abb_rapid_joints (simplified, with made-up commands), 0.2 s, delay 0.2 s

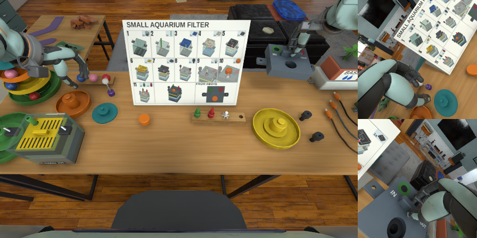R joints 81 84 -74 102 90 -71 73, 561 -353 225, 1 -1 -100, 99 -14 1, 7, tips 13 29 105, 19 49 105, 6 49 105. L joints 75 97 -65 132 95 -65 63, 431 266 231, 0 0 -100, -96 29 0, 24, tips 13 -21 105, 20 -58 105, 5 -58 105. Torso joints 353. Base. Head 0 54. Camera 107 -1 542, 54 0 -84, 0 -100 0
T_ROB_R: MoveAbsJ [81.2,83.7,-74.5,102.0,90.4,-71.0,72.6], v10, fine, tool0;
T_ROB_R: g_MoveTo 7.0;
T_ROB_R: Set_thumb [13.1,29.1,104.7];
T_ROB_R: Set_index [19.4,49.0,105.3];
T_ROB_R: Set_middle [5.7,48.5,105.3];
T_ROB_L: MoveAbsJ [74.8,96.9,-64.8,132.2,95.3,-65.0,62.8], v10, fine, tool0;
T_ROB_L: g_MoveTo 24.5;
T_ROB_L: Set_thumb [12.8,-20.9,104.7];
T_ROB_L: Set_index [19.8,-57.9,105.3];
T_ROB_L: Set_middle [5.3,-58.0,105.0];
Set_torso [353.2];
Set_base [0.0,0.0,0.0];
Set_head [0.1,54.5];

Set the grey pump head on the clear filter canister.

T_ROB_R: MoveAbsJ [87.1,92.4,-74.8,121.2,96.0,-75.2,78.1], v400, fine, tool0;
T_ROB_R: g_MoveTo 0.0;
T_ROB_R: Set_thumb [14.8,46.4,98.5];
T_ROB_R: Set_index [18.1,40.8,102.4];
T_ROB_R: Set_middle [4.9,40.4,101.5];
T_ROB_L: MoveAbsJ [74.7,96.8,-64.9,132.1,95.1,-65.0,62.8], v10, fine, tool0;
T_ROB_L: Set_thumb [13.0,-20.9,104.8];
T_ROB_L: Set_index [19.8,-58.0,105.3];
T_ROB_L: Set_middle [5.3,-57.9,105.0];
Set_base [0.0,0.1,0.0];
Set_head [-0.1,54.4];
